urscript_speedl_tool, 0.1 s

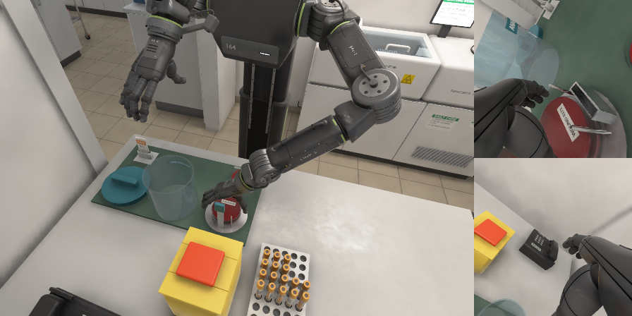R -137 309 448, 0 100 0, -40 0 -91, 81, tips 13 -31 89, 18 110 90, 3 110 91, -11 111 88, -26 105 70. L -21 667 441, -5 97 -24, 96 -2 -28, 81, tips 13 20 99, 18 -98 99, 4 -99 100, -11 -99 97, -23 -96 80. Base. Camera 711, 1 72 69, 100 -2 0

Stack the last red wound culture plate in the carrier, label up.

speedl(in_tool([-0.025, -0.052, 0.049, 0.27, 0.19, 0.14]), a=5) # right
rq_move(0) # right
set_thumb([0.001, 0.014, 0.010]) # right
set_index([0.000, 0.016, -0.015]) # right
set_middle([0.005, 0.026, -0.020]) # right
set_ring([0.000, 0.000, 0.000]) # right
set_little([0.000, 0.000, 0.000]) # right
speedl(in_tool([-0.019, 0.004, -0.092, 0.00, 0.00, 0.00]), a=5) # left
rq_move(0) # left
set_thumb([0.000, 0.000, 0.000]) # left
set_index([0.000, 0.000, 0.000]) # left
set_middle([0.000, 0.000, 0.000]) # left
set_ring([0.000, 0.000, 0.000]) # left
set_little([0.000, 0.000, 0.000]) # left
set_base([0.000, 0.000, 0.00])
